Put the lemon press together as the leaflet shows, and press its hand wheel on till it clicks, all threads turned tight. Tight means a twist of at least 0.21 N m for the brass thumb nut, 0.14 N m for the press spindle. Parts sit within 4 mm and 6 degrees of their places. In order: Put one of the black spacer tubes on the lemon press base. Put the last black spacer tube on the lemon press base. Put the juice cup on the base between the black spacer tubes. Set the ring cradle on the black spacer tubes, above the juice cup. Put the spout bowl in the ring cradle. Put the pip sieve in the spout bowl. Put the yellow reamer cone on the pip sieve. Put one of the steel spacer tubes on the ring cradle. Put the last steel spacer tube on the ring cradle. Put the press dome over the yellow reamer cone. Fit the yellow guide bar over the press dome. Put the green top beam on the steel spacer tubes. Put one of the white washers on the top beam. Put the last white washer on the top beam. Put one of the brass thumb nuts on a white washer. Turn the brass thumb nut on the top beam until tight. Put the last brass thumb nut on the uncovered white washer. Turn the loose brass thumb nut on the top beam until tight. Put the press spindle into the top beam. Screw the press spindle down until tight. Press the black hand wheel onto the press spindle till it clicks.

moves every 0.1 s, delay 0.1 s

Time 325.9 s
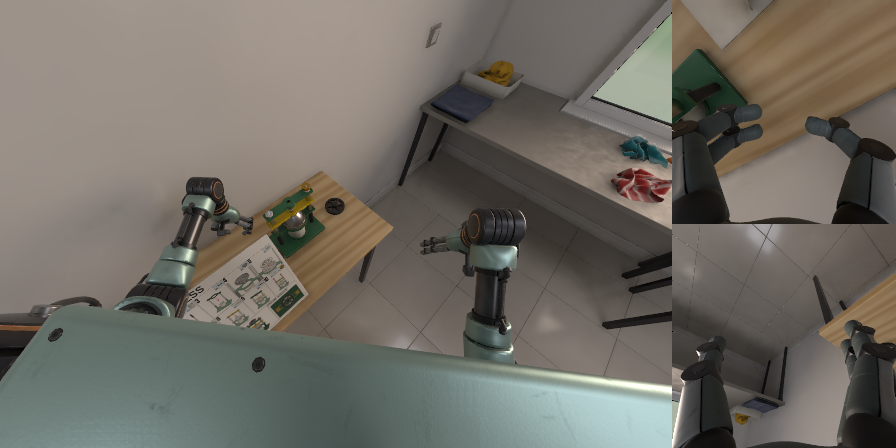C558 R583645320515596526401512513126t500425646i512574647m488574647e572629236 L411677352500600500401500489042t500530630i512471631m488471631e411618272

hold
B497502500
B489510500
B477519500
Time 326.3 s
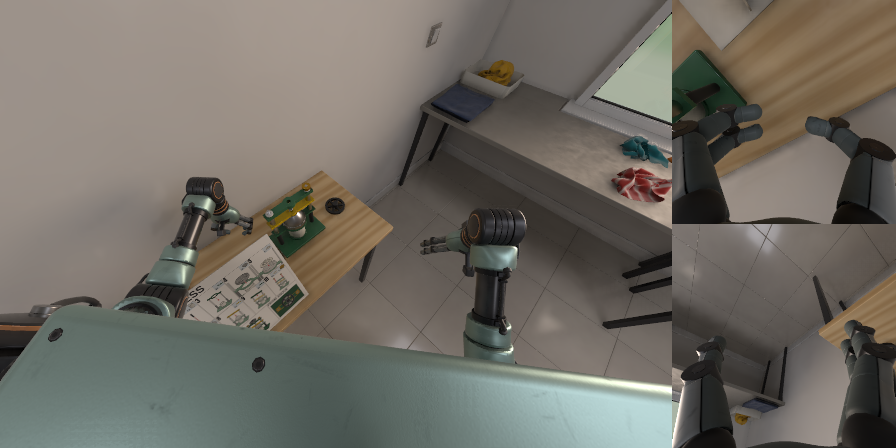C558 R583645320514596526401511513126t500425646i512574647m488574647e572629236 L411677351500600499401500489042t500530630i512471631m488471631e411618272

B467528499
B459534500
B457536500
B458535500
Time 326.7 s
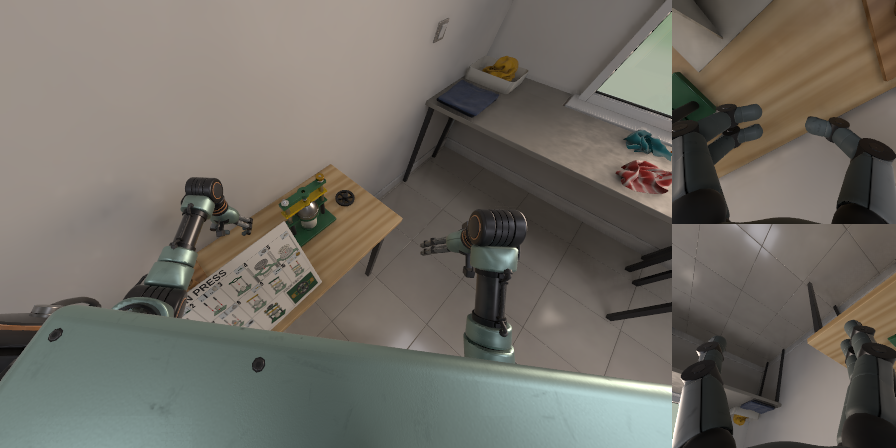C558 R583645319514596526401511513126t500425646i512574647m488574647e574630237 L411677351500600500401500489042t500530630i512471631m488471631e413618274

B464530500
B474522500
B485512500
hold
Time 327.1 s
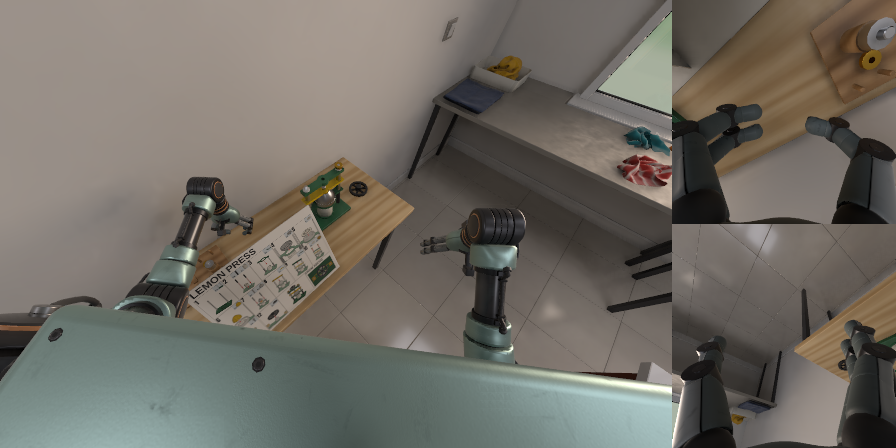C558 R584645321515595526402512513126t500425646i512574647m488574647e575630239 L412677353500600500401500489042t500530630i512471631m488471631e414618275

hold
hold
hold
hold
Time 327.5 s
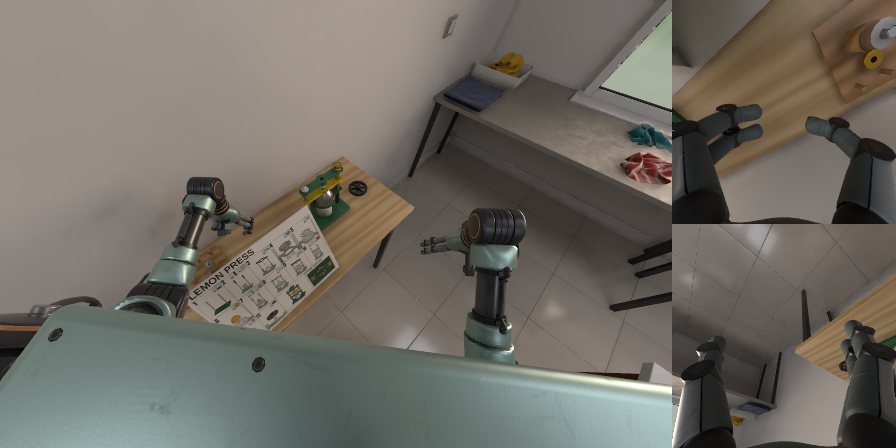C558 R583646320514596525401511513126t500425646i512574647m488574647e571629235 L411677352500600499401500489042t500530630i512471631m488471631e410618272

hold
hold
hold
hold
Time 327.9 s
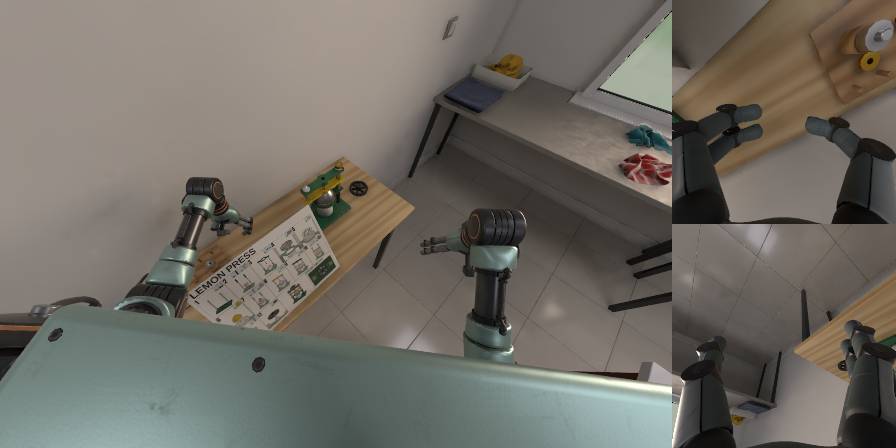C558 R583645320515595526402512513126t500425646i512574647m488574647e573630236 L411677352500600500401500489042t500530630i512471631m488471631e412618273

hold
L486505492500497500500
L471511484500492500500
L463514480500484500500
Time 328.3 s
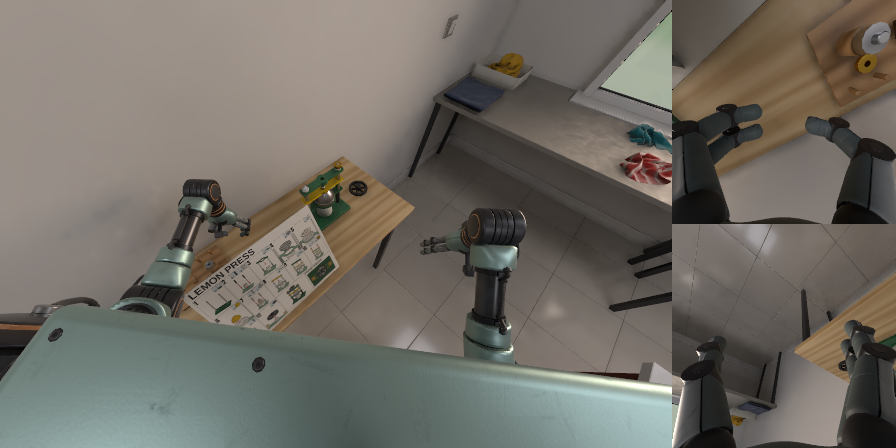C558 R583645320514596526401511513126t500425646i512574647m488574647e572629236 L407679350500600499401500485042t500530630i512471631m488471631e409618271

L462515479501477500500
L463517479501472500500
L465518479500470500500
L466518479500472500500
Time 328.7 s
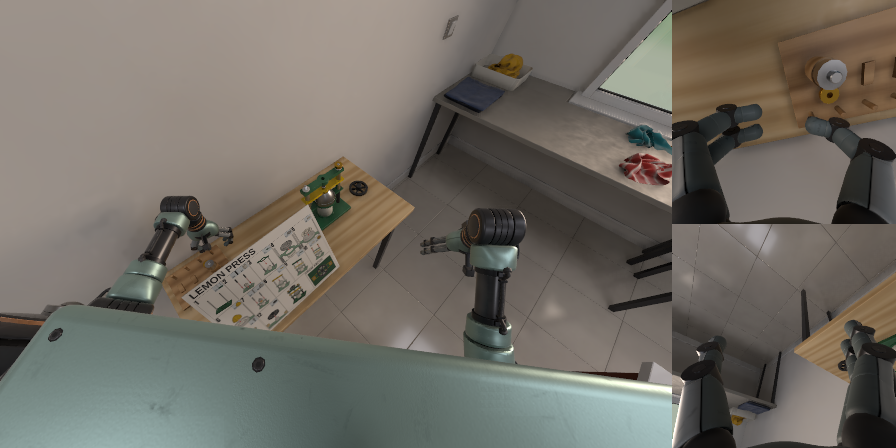C558 R583645320515596526401512513126t500425646i512574647m488574647e573630236 L391687341500600500413500451042t500530630i512471631m488471631e399614264

L467519480500474500500
L474519483500480500500
L482517488501487501500
L492509494
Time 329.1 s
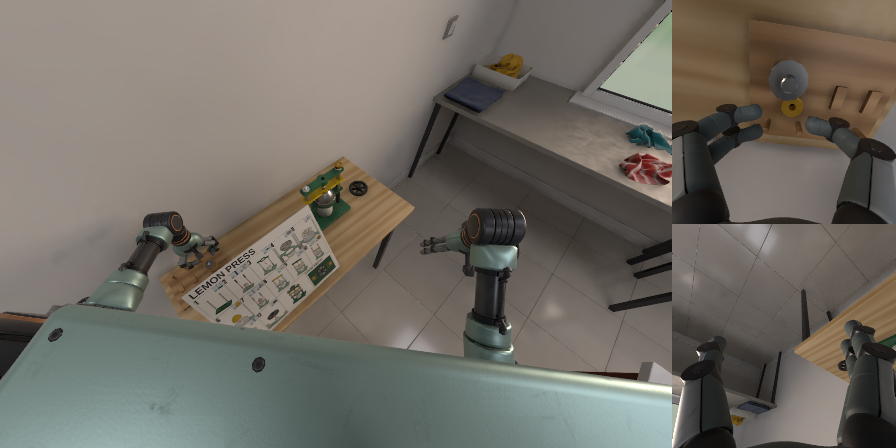C558 R583645320515596526401512513126t500425646i512574647m488574647e573630236 L378696334501600500435500424042t500530630i512471631m488471631e394611260

L499501497500499500500
hold
L501499499
hold
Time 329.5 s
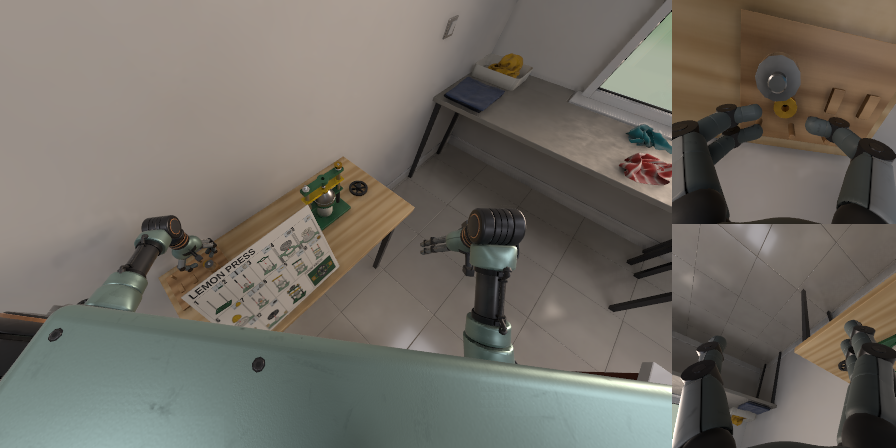C558 R583645320515596526401512513126t500425646i512574647m488574647e572630236 L377697333500600500437500422042t500530630i512471631m488471631e393611260

hold
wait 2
L502498500
hold
hold
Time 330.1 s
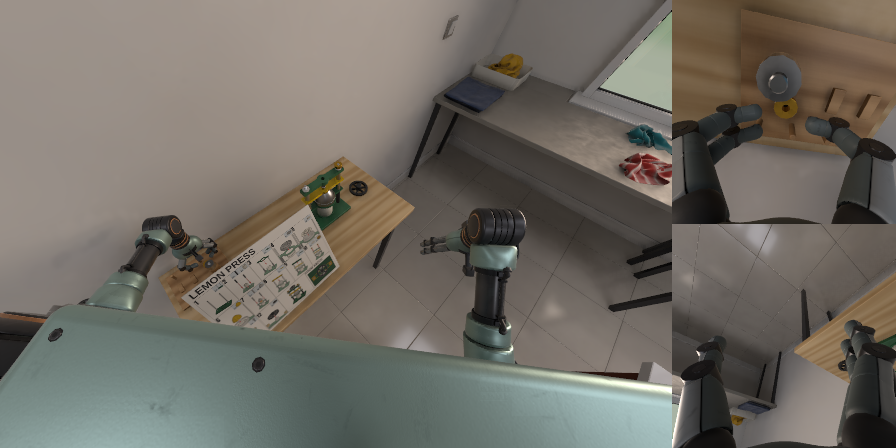C558 R583645320515596526401512513126t500425646i512574647m488574647e572630236 L377697333500600500437500423042t500530630i512471631m488471631e393611260

hold
L501512499
L500524498
L500524499
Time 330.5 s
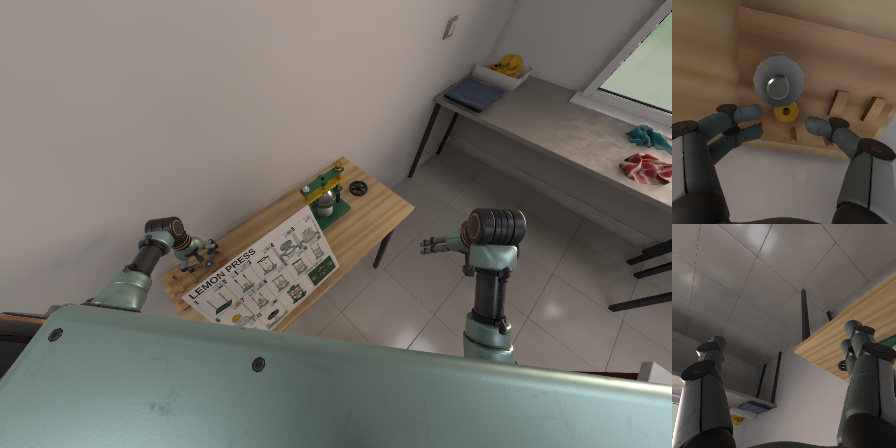C558 R583645320515595526401512513126t500425646i512574647m488574647e572630236 L377701333501600500437500422042t500530630i512471631m488471631e395612261

L501518499
L501509499
L500502499
hold
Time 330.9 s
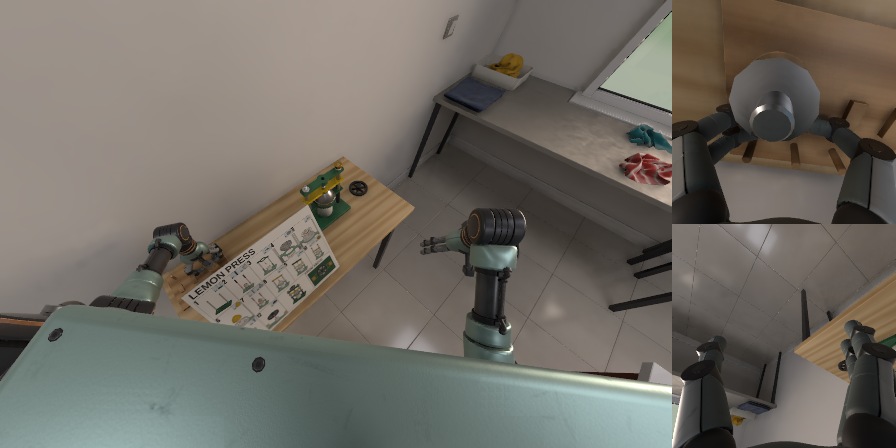C558 R583645320515596526401512513126t500425646i512574647m488574647e572630236 L377708333500600500437500423042t500530630i512471631m488471631e399614265

hold
hold
hold
L500499499500500501500t500495500i500505500m500505500
L500500499
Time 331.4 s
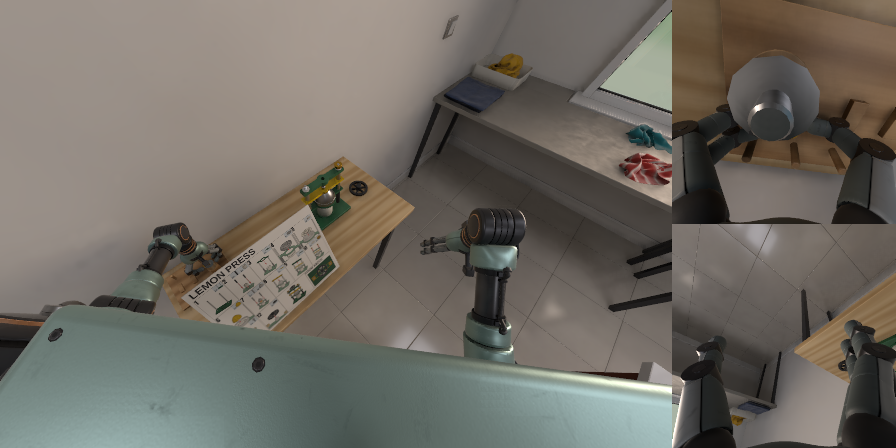C558 R583645320515596526401512513126t500425646i512574647m488574647e572630236 L377708333500600500437500423042t500530630i512471631m488471631e399614265

Li500506500m500505500
Lt500497500i500505500m500505500
Li500505500m500505500
Lt500497500i500505500m500505500
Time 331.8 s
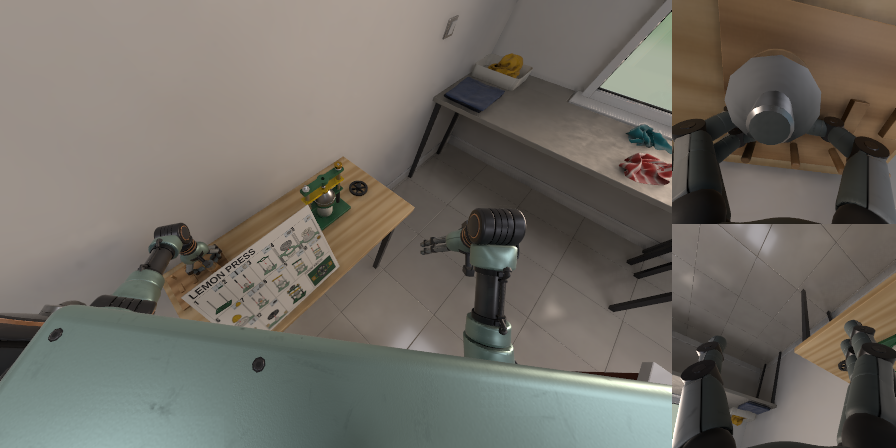C558 R583645320515596526401512513126t500425646i512574647m488574647e572630236 L377708333500600500437500423031t500525630i512477631m488477631e400614265

Lt500497500i500505500m500505500
Lt500501499i500505500m500505500
Li500505500m500501500
Lt500499499i500501499m500501499
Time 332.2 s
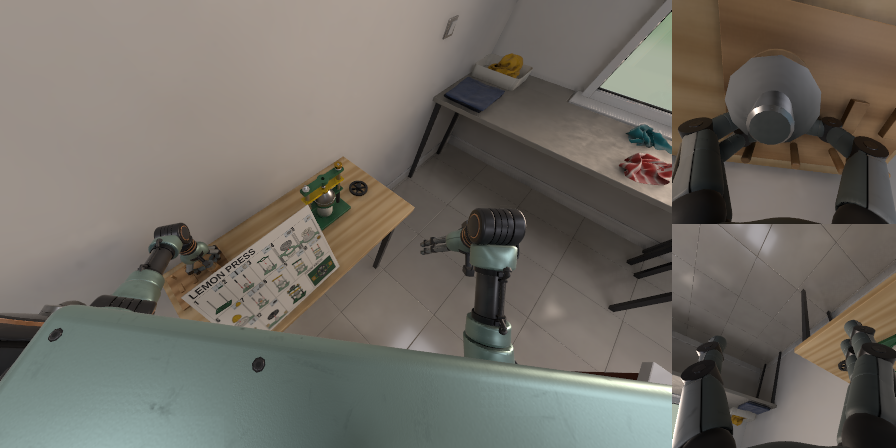C558 R583645320515596526401512513126t500425646i512574647m488574647e572630236 L377708333500600500437500423025t500524630i512483631m488482631e400614265

Lt500494498i500502498m500502498
Lt500493497i500502498m500504498
Lt500495498m500503499
Lt500496498
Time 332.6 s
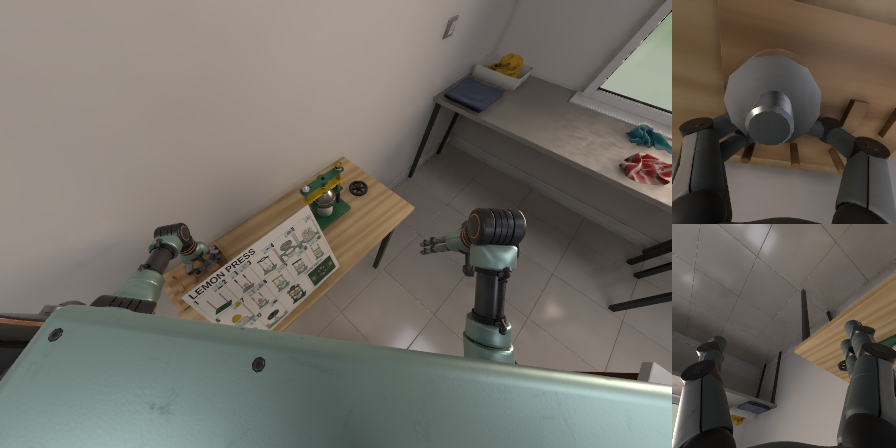C558 R583645320515596526401512513126t500425646i512574647m488574647e572630236 L377708333500600500437500423023t500523629i512483630m488482630e400614265

Lm500504499
Lt500495498i500505498m500505498
hold
L501496499500499500500
L503484502500496500500
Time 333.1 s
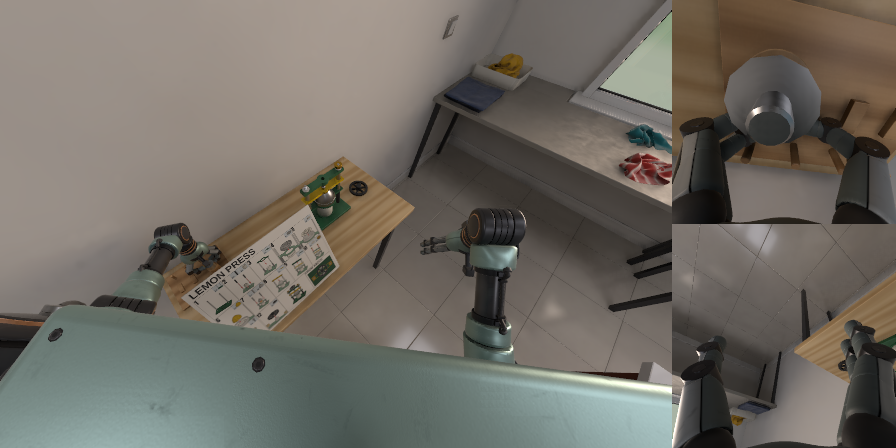C558 R583645320515596526401512513126t500425646i512574647m488574647e572630236 L377708333500600500437500423022t500523629i512483630m488482630e400614265

L506470506500491500500
L513462514500484500500
L521462521500477500500t500494498m500506498
L527462527500471500500t500493498i500505498
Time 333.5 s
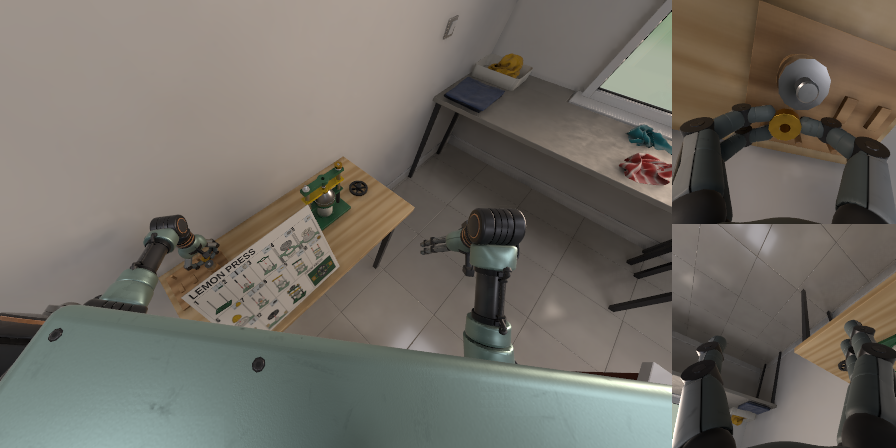C558 R583645320515595526402512513126t500425646i512574647m488574647e572630236 L380698336500600500448500414022t500523629i512484630m488483630e397613263

L530466526500467500500i500506497m500507497
L530468525500465500500
L531470523500464500500t500493497
L532471521500463500500i500506498
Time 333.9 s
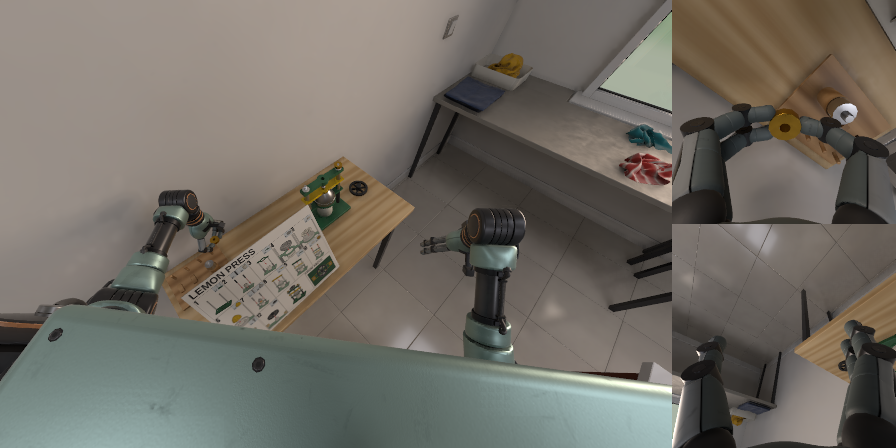C558 R583645320515596526401512513126t500425646i512574647m488574647e572630236 L392683348499600500494500400022t500522630i512484630m488483630e401613269

L531473518500464500500
L532474517500464500500
L532476515500463500500
L532477514500463500500
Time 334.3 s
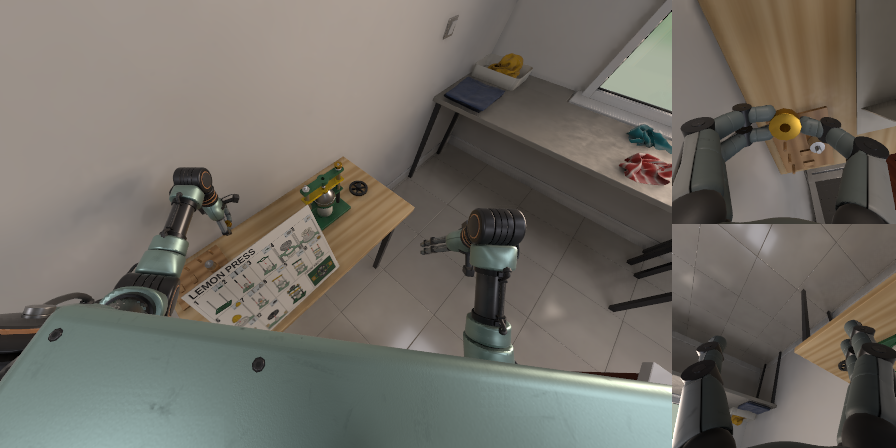C558 R583645320515595526402512513126t500425646i512574647m488574647e572630236 L405671357500600499548500412022t500522630i512484631m488483630e409615278

L532478513500464500500
L534478513501464500500
L534479512501464500500
L534479511500464500500
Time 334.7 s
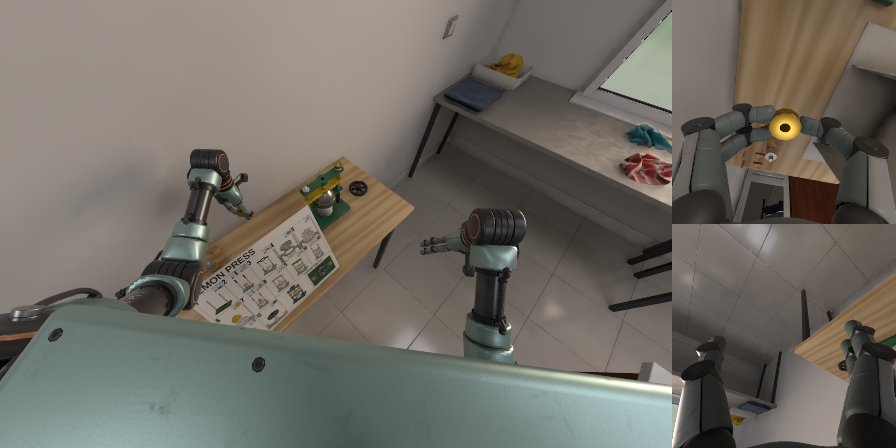C558 R583645320515596526402512513126t500425646i512574647m488574647e572630236 L420662364500600500587500451022t500522630i512484631m488483630e419615285

L535480512500464500500
L537480512500463500500
L538481512500464500500
L540481512500464500500
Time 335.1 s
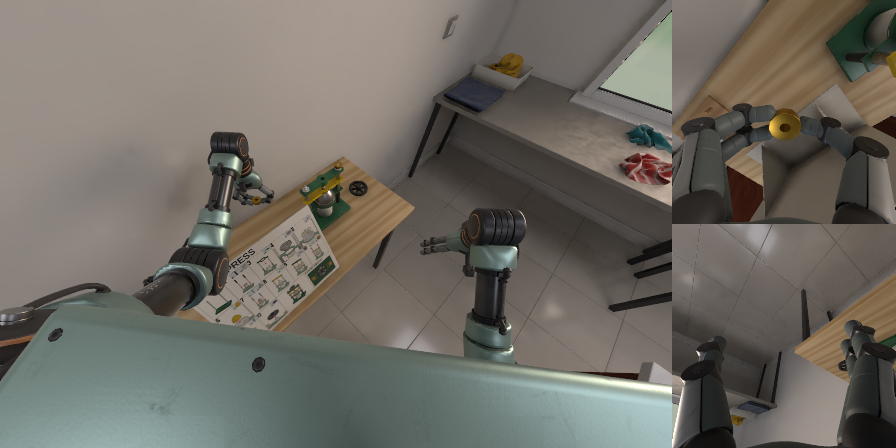C558 R583645320515596526402512513126t500425646i512574647m488574647e572630236 L435653369500600500600500504022t500522630i512484631m488483630e431613292

L542482513500464500500
L545484514500465500500
L546486515501467500500
L546492516501470500500
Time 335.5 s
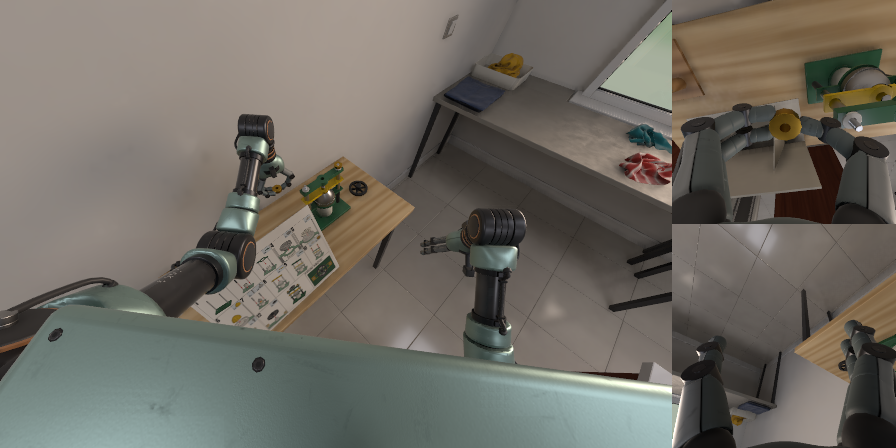C558 R583645320515596526402512513126t500425646i512574647m488574647e572630236 L454646376500600500583500556022t500522630i512484631m488483630e446608299

L542498515500475500500
L530505511500483500500
L519510506501489500500
L507507501501494499500
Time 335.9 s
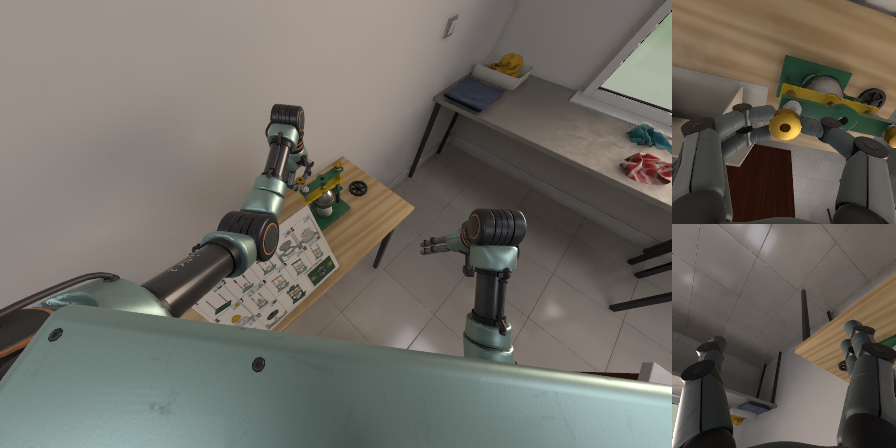C558 R583645320514596526401512513126t500425646i512574647m488574647e571630236 L471646383500600499557501582022t500522630i512484631m488483630e457600305

L501501500
L498499499
hold
hold
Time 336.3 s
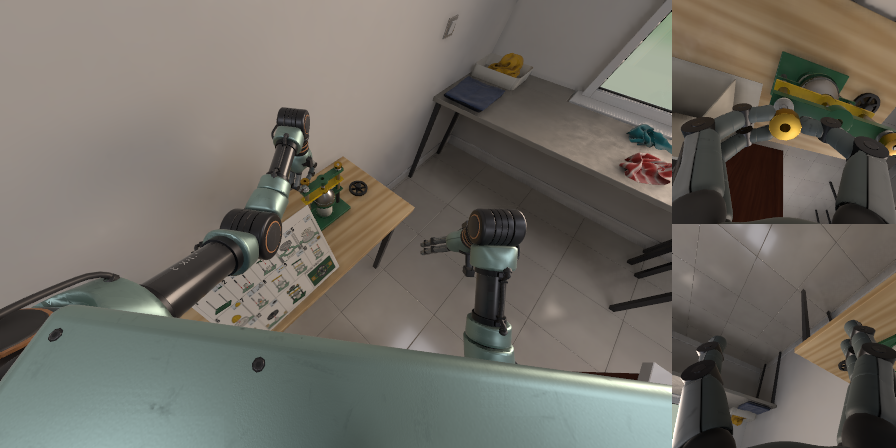C558 R583645320515596526401512513126t500425646i512574647m488574647e572630236 L474648383500600500552500585022t500522630i512484631m488483630e459599305

hold
hold
hold
L498499498
hold
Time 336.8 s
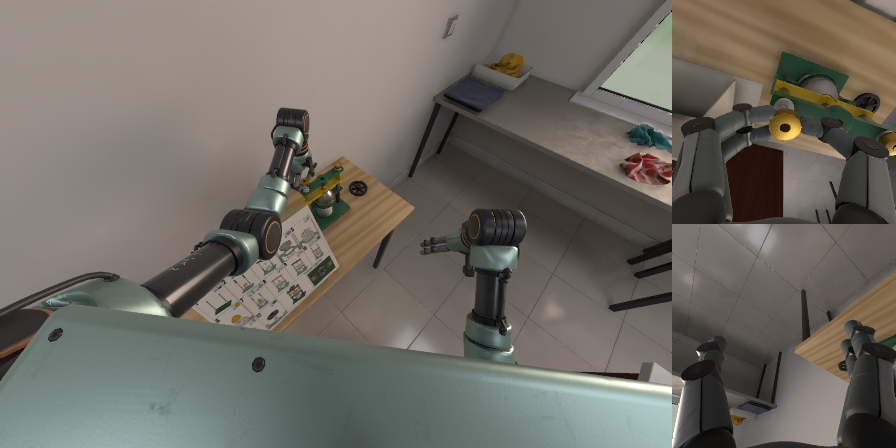C558 R583645320514596526401512513126t500425646i512574647m488574647e572630236 L473648383500600500552500585022t500522630i512484631m488483630e459599305

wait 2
L499499499
L498499499500500501500
L498500499
L499502498
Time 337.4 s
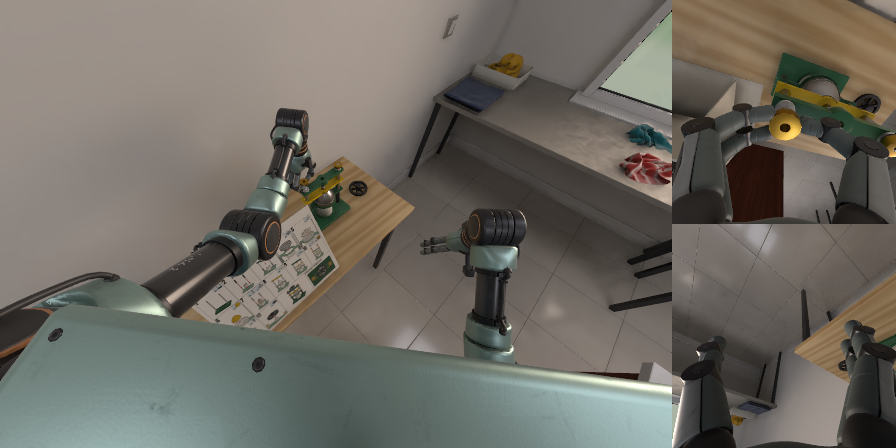C558 R583645320514596526401512513126t500425646i512574647m488574647e572630236 L473648383500600500552500585022t500522630i512484631m488483630e458600305

L499504498
L499505499
L500504499
L500498498
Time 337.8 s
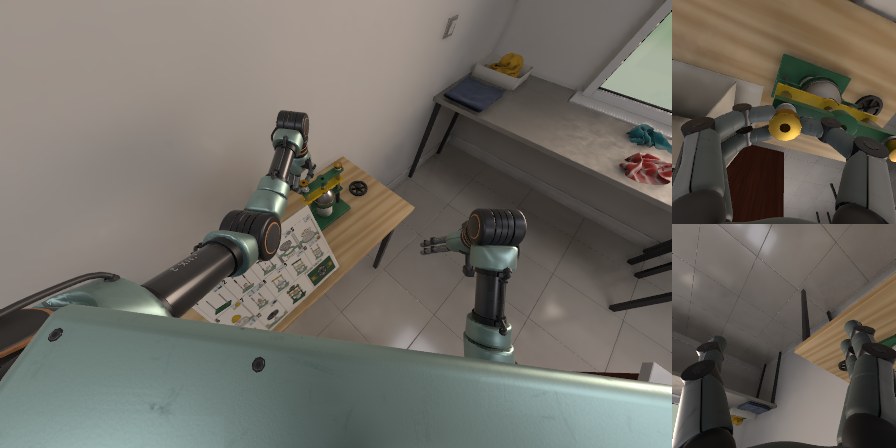C558 R583645320514596526401512513126t500425646i512574647m488574647e572630236 L472650384500600500552500585021t500522629i512484631m488483630e458600305

hold
hold
hold
hold
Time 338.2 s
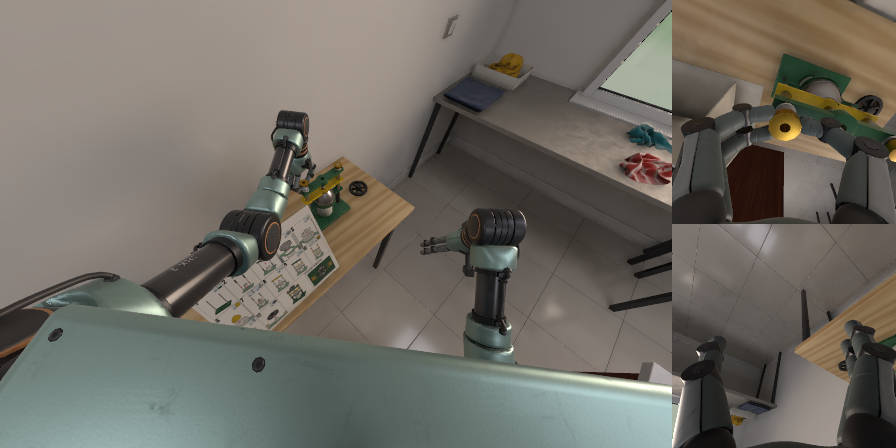C558 R583645320514596526401512513126t500425646i512574647m488574647e572629236 L473650383500600500552500585022t500522629i512484631m488483630e458600305

hold
L499498499
L499497499
hold
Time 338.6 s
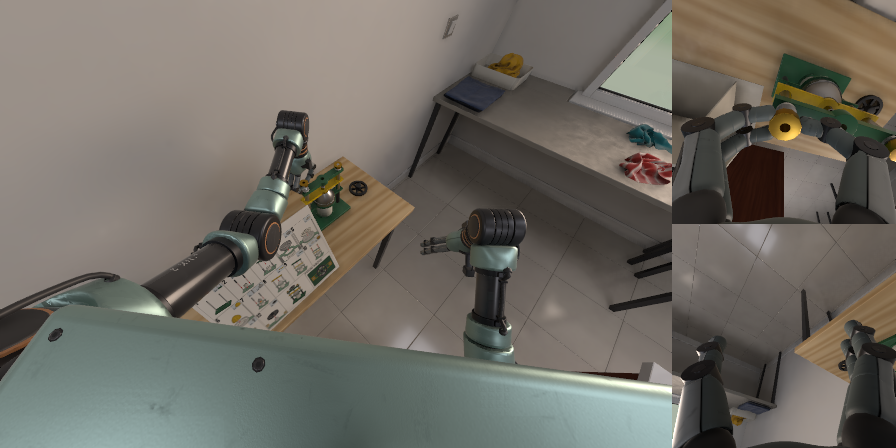C558 R583645320514596526401511513126t500425646i512574647m488574647e572630236 L473650383500600500552500585022t500522629i512484631m488483630e458600305

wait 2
L500499499
L501499499
L501500499500500499500
L501502499
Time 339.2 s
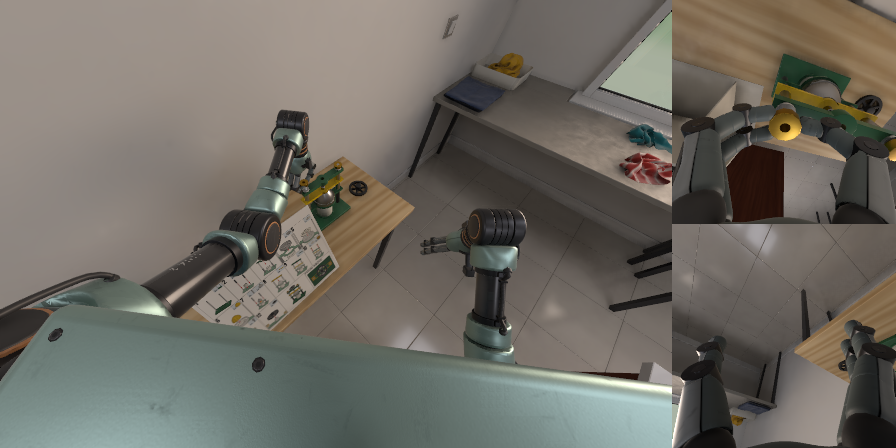C558 R583645320515596526401512513126t500425646i512574647m488574647e572630236 L473649383500600500552500585022t500522629i512484631m488483630e458600305

L500504499
L499499499
L499497499
hold
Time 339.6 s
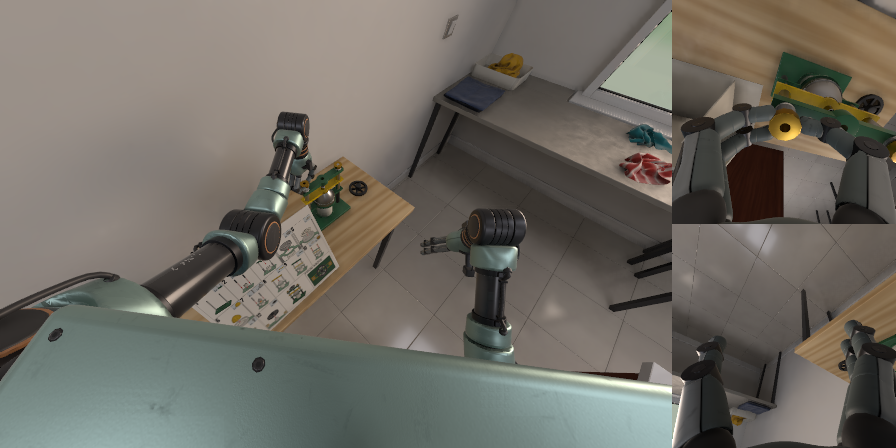C558 R583645320515596526401512513126t500425646i512574647m488574647e572630236 L473650384500600500552500585022t500522629i512484631m488483630e458600305

hold
hold
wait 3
L499499498
L500500498
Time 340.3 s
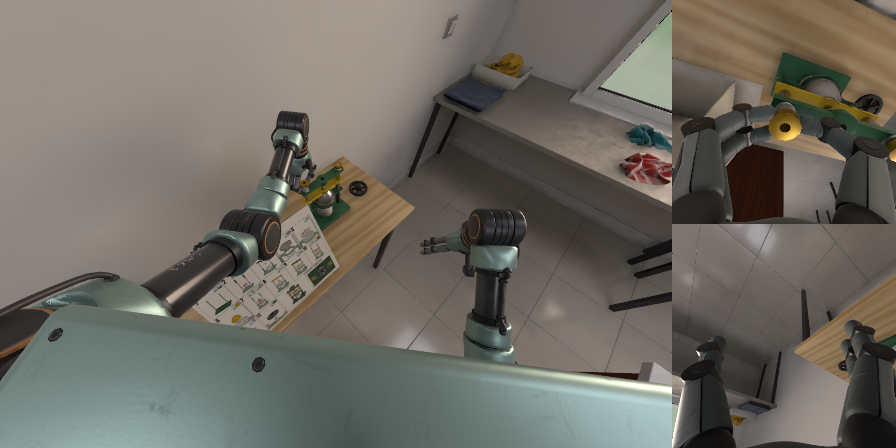C558 R583645320514596526401512513126t500425646i512574647m488574647e572630236 L473650383500600500552500585022t500522630i512484631m488483630e458600305

Lt500493498i500506496
L501501499
hold
L499500500
